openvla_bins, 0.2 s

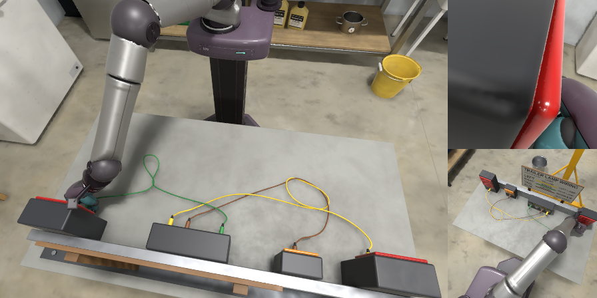R -433 195 755, -5 78 63, -97 -19 15, 1, tips 16 34 106, 19 55 109, 6 45 63, -10 43 56, -22 42 51. Base. Camera 772, -3 -49 -87

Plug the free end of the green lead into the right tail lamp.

128 129 127 127 128 128 0 128 128 128 128 128 128 128 128 128 128 128 128 128 128 128 128 128 128
